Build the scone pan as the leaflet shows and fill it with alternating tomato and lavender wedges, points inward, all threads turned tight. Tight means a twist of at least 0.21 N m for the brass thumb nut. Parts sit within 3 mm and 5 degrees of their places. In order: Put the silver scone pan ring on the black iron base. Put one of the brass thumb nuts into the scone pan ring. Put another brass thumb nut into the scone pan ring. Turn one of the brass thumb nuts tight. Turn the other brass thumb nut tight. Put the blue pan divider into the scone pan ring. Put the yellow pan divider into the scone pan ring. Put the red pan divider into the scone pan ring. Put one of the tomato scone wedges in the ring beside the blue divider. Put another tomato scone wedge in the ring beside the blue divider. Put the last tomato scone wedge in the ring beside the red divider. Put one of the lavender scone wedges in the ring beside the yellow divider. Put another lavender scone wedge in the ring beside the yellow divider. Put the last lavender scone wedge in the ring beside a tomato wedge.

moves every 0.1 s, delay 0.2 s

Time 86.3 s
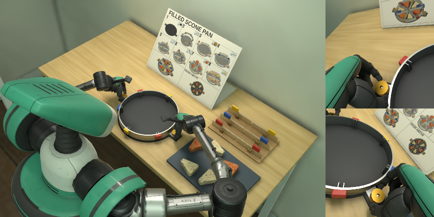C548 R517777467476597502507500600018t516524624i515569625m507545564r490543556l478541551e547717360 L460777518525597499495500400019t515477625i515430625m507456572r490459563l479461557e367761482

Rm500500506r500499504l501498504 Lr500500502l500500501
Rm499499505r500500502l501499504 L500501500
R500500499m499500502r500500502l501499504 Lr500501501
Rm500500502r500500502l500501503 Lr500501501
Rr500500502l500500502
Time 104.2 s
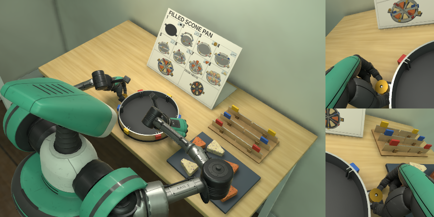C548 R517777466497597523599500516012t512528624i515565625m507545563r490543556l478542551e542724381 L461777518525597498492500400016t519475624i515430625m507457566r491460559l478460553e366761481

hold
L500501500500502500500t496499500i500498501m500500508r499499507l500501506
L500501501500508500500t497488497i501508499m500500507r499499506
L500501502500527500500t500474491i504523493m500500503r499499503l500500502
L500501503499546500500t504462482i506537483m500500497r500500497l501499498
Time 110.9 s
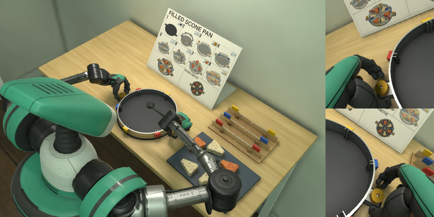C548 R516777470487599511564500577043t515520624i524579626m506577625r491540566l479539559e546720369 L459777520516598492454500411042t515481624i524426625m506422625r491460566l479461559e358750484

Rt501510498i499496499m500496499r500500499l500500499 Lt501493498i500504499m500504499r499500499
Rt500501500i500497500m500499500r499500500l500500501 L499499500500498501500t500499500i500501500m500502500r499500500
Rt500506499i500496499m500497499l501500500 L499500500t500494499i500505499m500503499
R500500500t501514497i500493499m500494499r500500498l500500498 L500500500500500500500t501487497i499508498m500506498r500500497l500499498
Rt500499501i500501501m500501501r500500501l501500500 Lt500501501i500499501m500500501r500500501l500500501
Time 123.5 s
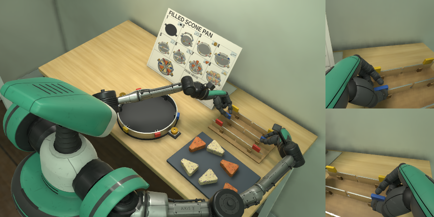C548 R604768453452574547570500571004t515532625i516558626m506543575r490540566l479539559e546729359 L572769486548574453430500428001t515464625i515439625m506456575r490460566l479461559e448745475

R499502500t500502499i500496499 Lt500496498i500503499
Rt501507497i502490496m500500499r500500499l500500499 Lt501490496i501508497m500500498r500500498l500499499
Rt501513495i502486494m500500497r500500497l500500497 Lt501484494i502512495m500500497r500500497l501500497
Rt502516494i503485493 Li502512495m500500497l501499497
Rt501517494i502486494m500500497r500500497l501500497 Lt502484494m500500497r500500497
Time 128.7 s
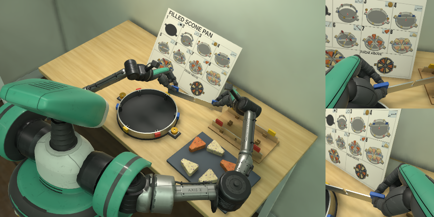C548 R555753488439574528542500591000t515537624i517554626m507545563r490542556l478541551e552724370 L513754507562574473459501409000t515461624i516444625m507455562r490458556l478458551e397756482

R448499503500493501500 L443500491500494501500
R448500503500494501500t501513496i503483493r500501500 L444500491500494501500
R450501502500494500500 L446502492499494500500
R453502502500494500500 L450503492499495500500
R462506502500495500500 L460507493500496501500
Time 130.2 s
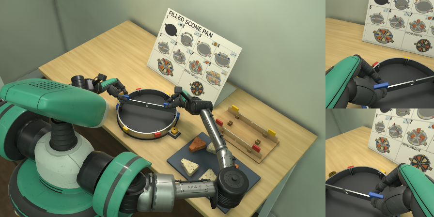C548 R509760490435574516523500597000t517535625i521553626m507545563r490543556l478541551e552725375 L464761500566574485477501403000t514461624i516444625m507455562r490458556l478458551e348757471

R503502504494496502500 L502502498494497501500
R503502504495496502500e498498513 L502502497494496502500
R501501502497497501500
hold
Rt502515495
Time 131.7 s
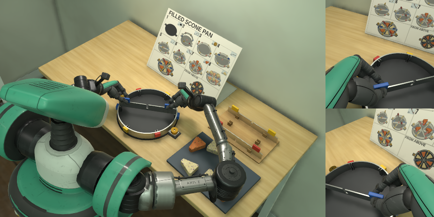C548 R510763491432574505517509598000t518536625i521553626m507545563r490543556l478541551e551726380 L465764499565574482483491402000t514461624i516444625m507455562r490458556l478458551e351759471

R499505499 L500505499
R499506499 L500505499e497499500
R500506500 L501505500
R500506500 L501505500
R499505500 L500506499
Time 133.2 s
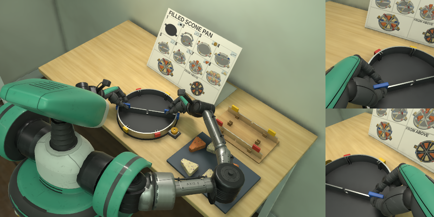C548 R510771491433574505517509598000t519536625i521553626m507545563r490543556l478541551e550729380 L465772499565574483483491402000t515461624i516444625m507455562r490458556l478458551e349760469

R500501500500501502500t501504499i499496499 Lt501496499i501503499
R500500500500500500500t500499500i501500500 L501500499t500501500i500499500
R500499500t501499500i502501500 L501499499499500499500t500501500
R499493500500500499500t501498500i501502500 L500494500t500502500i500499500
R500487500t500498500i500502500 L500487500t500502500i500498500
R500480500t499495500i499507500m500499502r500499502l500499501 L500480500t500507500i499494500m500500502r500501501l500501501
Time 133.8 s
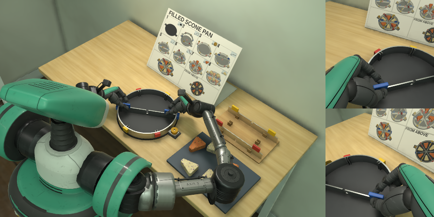C548 R510771491432573505517509598001t518534625i521555626m507545563r490543556l478541551e550730380 L465772499565574482483491402000t515463624i516442625m507455562r490458556l478458551e349761469

R500479499t498495499i497508499m500499506l500499503 L500479499m500503504r501503503l500502504
R500485500t498498499m500499509r500498506 L499486500i499497500m500501505r500502506l500501503
Rt498500500i496503500r500499504l501499506 Lm500501508l501502503
Ri497501500m499500505l501500504 Lr500500503l501501504
Rm499500503r500500502 Lm500500505r500500502l501501504
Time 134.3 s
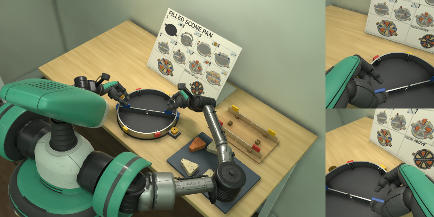C548 R510763491433574505517509598009t517529624i519563625m507543568r490541559l478540553e551727380 L465764499565574482483491402008t514470625i515436625m507457566r490460559l478460554e351759472

Ri499500500r500500502l500500502 Lr500500502l500499503
Ri499500500r500500502 Lm500500502r500500502l500500502
R500500500r500500502 L501500500r500500502
Rr500500502 Lr500500502
Rl501499501
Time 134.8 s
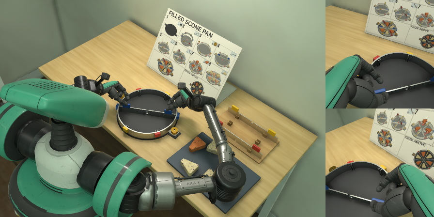C548 R510763491433574505517509598009t516529625i516564626m506543574r490541564l478540558e551727380 L465764499565574482483491402009t515470624i515436625m507457573r490460564l478461559e351759472

R500500500
hold
Rr500500501
B501500497
B505500487
B511500473
B517499459
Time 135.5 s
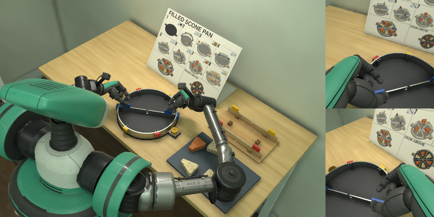C548 R512763490433574507519509598009t516529625i515564626m506543574r490540566l479539560e551727379 L467764499565574481482491402009t515470624i515436625m507457574r490460566l478461559e353759474

L502501502500500500500 B522499446
B525498437
B528498431
B529498428
B528498427
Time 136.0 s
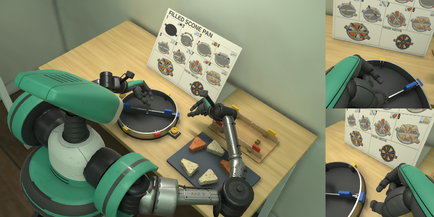C548 R536763482435574518536509593009t516529625i515564626m506543574r490540566l479539560e554727367 L494764498560574470465491407009t515470624i515436625m507457574r490460566l478461559e373759491

B527498431
B525499438
B521499447
B516499459
B511500473
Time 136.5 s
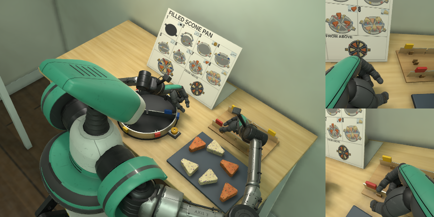C548 R569763460442574535560509580009t516529625i515564626m506543574r490540566l479539560e555727343 L532764488550574455441491420009t515470624i515436625m507457574r490460566l478461559e417759515

B505500488
hold
hold
hold
hold
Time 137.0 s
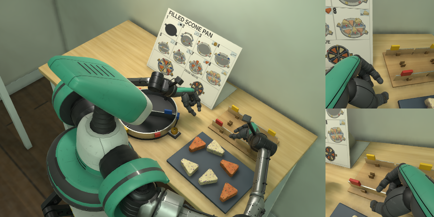C548 R574763455444574538564509577009t516529625i515564626m506543574r490540566l479539560e554727339 L538764485548574452437491423009t515470625i515436625m507457574r490460566l478461559e425759517

hold
Le499489507
Le498477515
Le498472516
Le498473514
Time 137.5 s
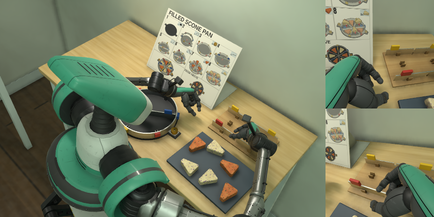C548 R574763456444574538564509577009t516529625i515564626m506543574r490540566l479539560e554727339 L538764485548574453437491423009t515470625i515436625m507457574r490460566l478461559e425757518

Le499474512
Le499479509
hold
hold
hold
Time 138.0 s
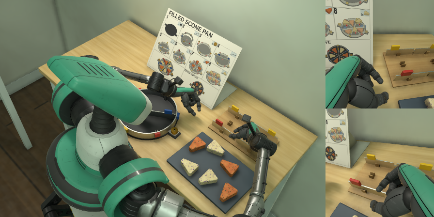C548 R574763456444574538564509577009t516529625i515564626m506543574r490540566l479539560e554727339 L538764485548574453437491423009t515470625i515436625m507457574r490460566l478461559e424743526

hold
R510499501501501499500t499496500i499504500 L512498502503501503500t501504500i500495500
R522498503 L526496505507503506500
R535498505501502499500i500504500 L539496508510504509500
R543498507502503498500 L547496510513504511500t500502500
R547497508502503497500 L551494510514504511500e565491488
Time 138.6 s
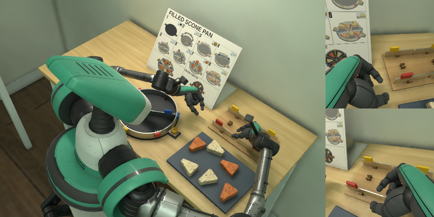C548 R580762456445574539564507576014t515526625i515567626m506543574r490540566l479539560e555728343 L545763486542580456435492424014t515474625i515432625m507457574r490460566l478461559e438746524

R547497508502504497500 L551494510515504511500e563484485
R547497508502504498500 L550494510515504511500e559481480
R544497507502503498500 L548495510515503510500e554479476
R537497506502503497500 L541495509513503508500
R527498505 L531497507510502506500
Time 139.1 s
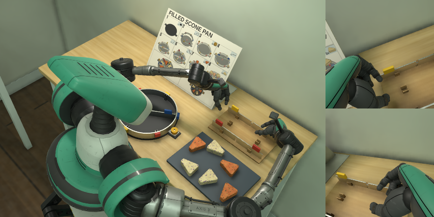C548 R603761461449574545569503573015t515525625i515568626m506543574r490540566l479539560e557729356 L569762492522594474431496428016t515475625i515432625m507457574r490460566l478461559e465741518

R514498503 L517498504
R504499501500501499500 L505499502502500500500
L499500501
hold
hold
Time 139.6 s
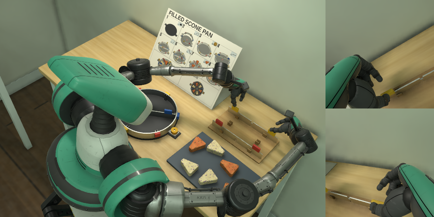C548 R615761463452574547571500571015t515525625i515568626m506543574r490540566l479539560e558728367 L583760496511598487429499430016t515475625i515432625m507457574r490460566l478461559e479734509

hold
R500499499 L500500500
R500499499 L501500499
hold
hold
hold
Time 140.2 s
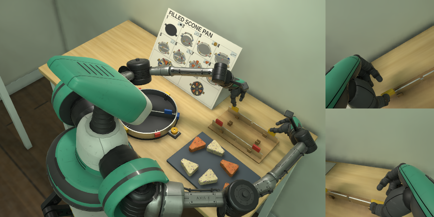C548 R615761463453574547571500571015t515525625i515568626m506543574r490540566l479539560e558728367 L583761495512598487429499430016t515475625i515432625m507457574r490460566l478461559e480734509

R498507500t500508500i500494500 L498506500t500494500i500505500
R497515501500499500500 L497513500501499500500
R498516500i500494500 L497518499t500494500i500505500
R499513500t500506500i500493500 L498517500500499499500t500495500i500505500
R499512500t500506500i500494500 L499515500t499495500i500505500
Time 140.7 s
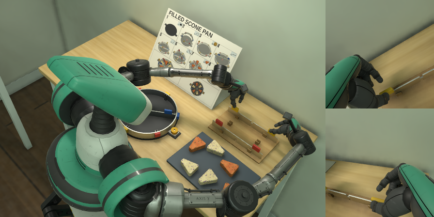C548 R614765463452574547570500571006t515532625i516564626m506543574r490540566l479539560e557731367 L582764495512599488429500429009t515470625i515436625m507457574r490460566l478461559e478736509

R499511501t500506500i501493500 L499511500500499500500t500495500i501505500
Rt500506499i501493499 L499506500t500495500i501505500
Rt500504498i501495498 Lt500495500i501505500
R499500500t501509496i502491496m500500498r500500498l500501498 Lt500497500i500505500
Rt501515494i502486494m501500497r500500497l501500497 Lt500496498i500504498
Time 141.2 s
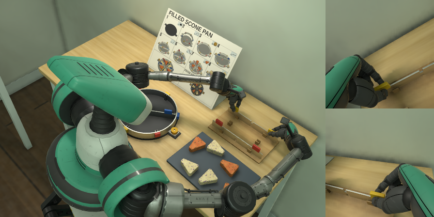C548 R614770463452574547570500571000t515537625i516557626m506543574r490540566l479539560e557733368 L582770495513598488430500428000t515464625i516442626m507457574r490460566l478461559e477739509

Rt501516494i502485494l501500497 Lt501490496i501509496m500500498r500499498l501499498
Rt501515495i502486495m500500497r500500497l501500497 Lt502485494i503513494m500500497r500500497
Rm500500497r500500497 Li502514495m500500497r500500497l501499497
Rm500500497l500500498 Lt501486495m500500497r500500497
Rm500500497r500500497l500500498 Lm500500497r500500497l500500498
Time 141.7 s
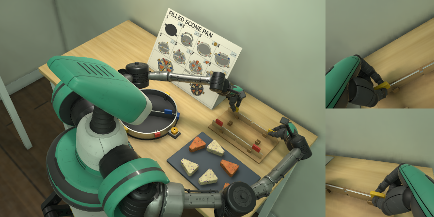C548 R614770463452574547570500571000t515539624i516556625m506543570r490540562l479539556e557733368 L582771495512599488430500428000t515462624i517444625m507457572r490460564l479460558e477739509

Lm500500497r500500497l500500498
Rm500500497r500501497l500501498
Lm500500497r500499497l500499498
Rm500500497r500501498l500501498
L499499499m500500497r500499497l500499498
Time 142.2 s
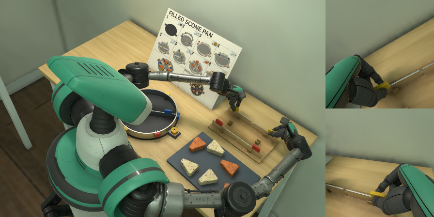C548 R614770463452574547570500571000t515539624i516556626m507544566r490541558l479540553e557733368 L582771495513598488430500428000t515462624i516444625m507456568r490460560l479460555e477739509

hold
Rm500501499r500501499l500501499 Lm500499498r500499498l500499498
L500499500
hold
R500498499t502514495r499501499 L500497500m500499499r499498500
R500494499 L499494500
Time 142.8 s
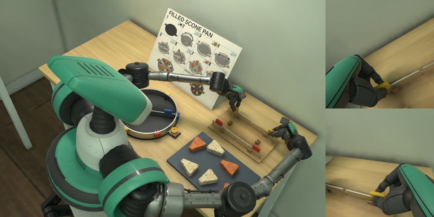C548 R614770463452574547570500571000t515539624i516556626m507545563r490542556l478541551e557733368 L582770495513599488430500428000t515462624i516444625m507455564r490458556l478458551e477739509

R500488500 L499488500
R500482500e502489497 L500482500
R500477499 L500477500
R500472500 L499472500e504486502
R500473500 L499473500e504485502
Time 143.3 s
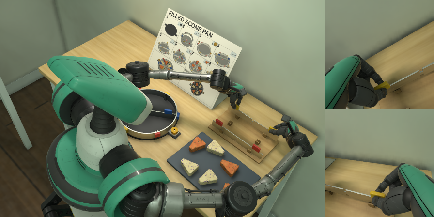C548 R614764463452574547570500571000t515539624i516556626m507545563r490543556l478542551e557729367 L582765495513598488430500428000t515462624i516444625m507454563r490457556l478458551e479736509

R500477500 L500477500
R500485499 L500484500
R500493500
hold
R500499500
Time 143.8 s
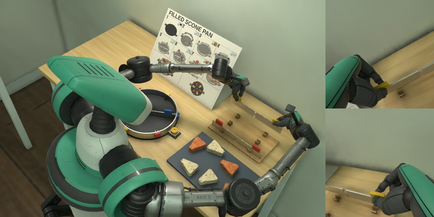C548 R614753463452574547570500571000t515538624i516556626m507545563r490543556l478542551e558725366 L582753495513598488430500428000t515462624i516444625m507454563r490457556l478458551e480731510

hold
hold
hold
R499499499
hold
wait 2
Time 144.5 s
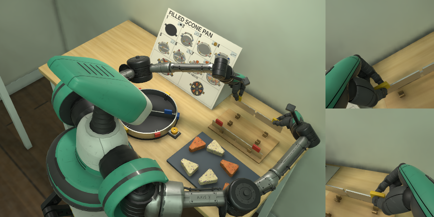C548 R614753463452574547570500571000t515539624i516556626m507545563r490543556l478542551e558725366 L582753495513598488430500428000t515462624i516444625m507454563r490457556l478458551e480731510

B499501498
B494505493
B488511487
B482516481
B476521474
B471527468
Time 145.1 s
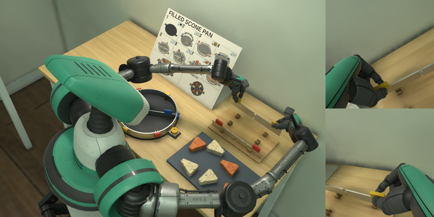C548 R611753458454574549573500569000t515539624i516556626m507545563r490543556l478542551e551725363 L579754491512599488428500431000t515462624i516444625m507454563r490457556l478458551e478731510

B467531463
B463535459
B459538456
B457540453
B456542451
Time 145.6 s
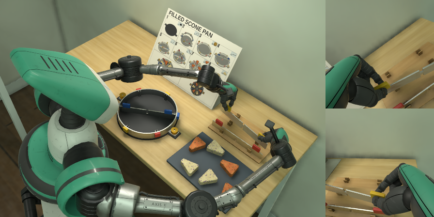C548 R594753442460574554581500559000t515539624i516556626m507545563r490543556l478542551e527725357 L567754480510599486420500440000t515462624i516444625m507454563r490457556l478458551e470731510

B456543450
B456542451
B457540452
L500499500t500487495 B459539454
B462536458
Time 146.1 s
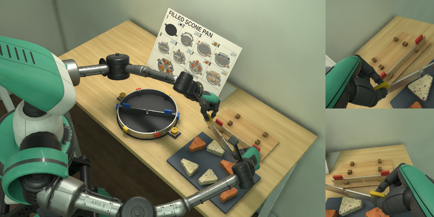C548 R564753422472574561591500541000t515539624i516556626m507545563r490543556l478542551e477725352 L545753464507598484409500458000t515462624i516444625m507454563r490457556l478458551e456731514

B465532462
B470528467
B475523472
B480517479
B486512485
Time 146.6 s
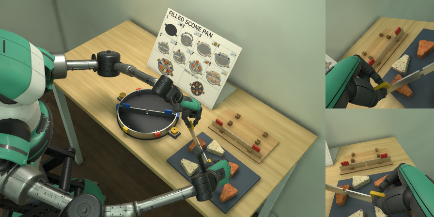C548 R543753413480574564596500530000t515539624i516556626m507545563r490543556l478542551e451725354 L530753457506598484405500470000t515462624i516444625m507454563r490457556l478458551e448731517

B493507492
hold
hold
hold
hold
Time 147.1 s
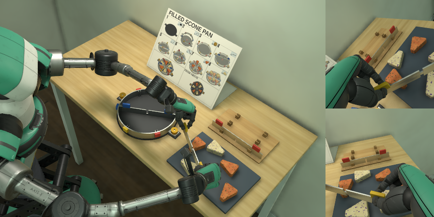C548 R538753411483574565597500526000t515539624i516556626m507545563r490543556l478542551e440725355 L526753455505598483404500473000t515462624i516444625m507454563r490457556l478458551e446731519

hold
hold
Rt501514495i503485494
hold
hold
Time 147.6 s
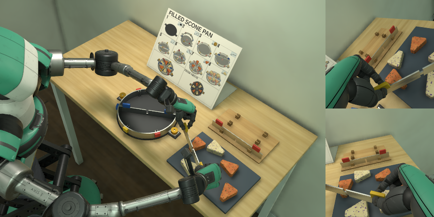C548 R538753411483574565597500526000t515539624i516556626m507545563r490543556l478542551e440725355 L526753455505598483404500473000t515462624i516444625m507454563r490457556l478458551e446731519

hold
R492499507500503500500 L497499508500503500500
R483500514500507500500 L494500517500507500500
R474500521500510500500 L491500524500511500500
R468499526500513500500 L489499530500513500500
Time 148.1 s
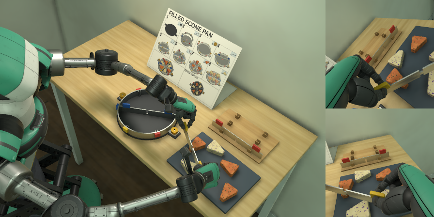C548 R536753412485574565597500523000t516538624i517556626m507545563r490543556l478542551e439725353 L526753457504599483403500476000t515462624i516444625m507454563r490457556l478458551e445731520

R464499531500514500500 L488499533499514500500t501487496i503514494
R461500533500514500500 L488500534499515500500
R461500535500515500500 L488500534500515500500
R461500536500515501500 L488500533500515501500
R462499537501515501500 L488500532500516501500e480497527
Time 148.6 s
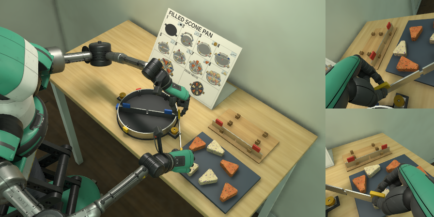C548 R518754428502575566600500498000t516538624i517556626m507545563r490543556l478542551e430721339 L519754474501598483400501501000t515462624i517445625m507454563r490457556l478458551e437734537

R462499538500515500500e511501512 L488500532500516500500
R463499539500515500500e517502520 L487500531499515500500
R463499540500516500500e522503528 L487500530499515500500
R463500540500516500500e526504538 L487500529500516501500
R464500541500515500500e527504546 L487500528500516501500
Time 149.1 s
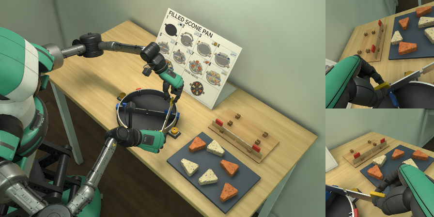C548 R496753449522574563594500467000t515538624i517556626m507545563r490543556l478542551e435721346 L512754493495599484405501532000t515462624i517445625m507454563r490457556l478458551e424733553

R464501542500515500500e527504556 L487500528500515500500
R464500542499515500500e524503563 L487500527499515500500
R468502539499514501500e518504562 L487502523499514501500
R474505533500512501500t503514495e510506557 L489505519500512501500
R481509524500509500500e505507542 L492509513500508500500
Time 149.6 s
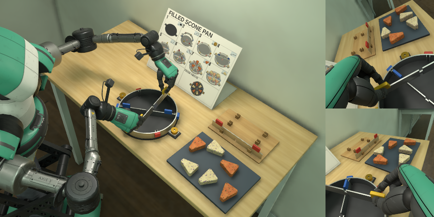C548 R478754470539574555582500443000t515538624i517556626m507545563r490543556l478542551e447722374 L505754508491598485418501557000t515462624i517445625m507454563r490457556l478458551e416732559

R488511516499506500500 L494510508500505500500
R494512508 L496511503
R499510503 L499509500
R501506501 L500506498
L499503498t502486495i501513495
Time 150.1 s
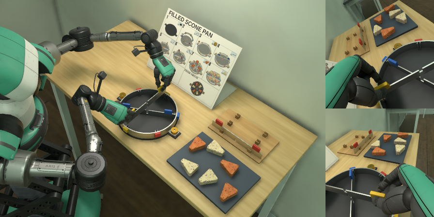C548 R472759477544574551576499435000t516538624i517556625m507545563r490543556l478542551e449726387 L502759512490598486423501564000t515462624i517445625m507454563r490457556l478458551e413733561

R500501501 L499501499
hold
hold
R501501500500500501500 L500501498501501500500
R501503501501501501500 L500502498
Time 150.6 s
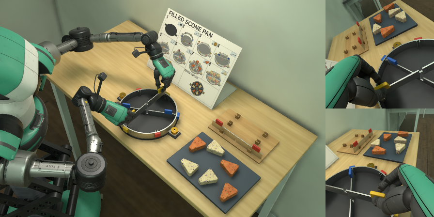C548 R472760477544574551576500435000t516538624i517556625m507545563r490543556l478542551e449726387 L502760512489598486423501564000t515462624i516444625m507454563r490457556l478458551e413733561

R501504501 L501503498501501501500
R501505501 L501504499
R501506501501501501500 L500504499501500501500
R500506501 L500505499501500500500
R500506501 L500505498
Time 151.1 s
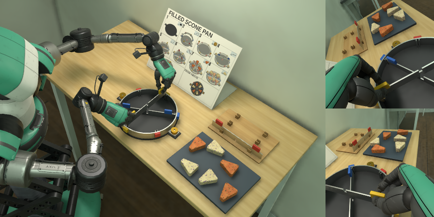C548 R472762477544574552576501434000t516538624i517556625m507545563r490543556l478542551e448727387 L503762512489599488424499565000t515462624i516444625m507454563r490457556l478458551e414734560

R500506500 L499506498
R501505500 L499506499
R501505501 L500505499
R500506501 L500505499
R500506500 L499506499
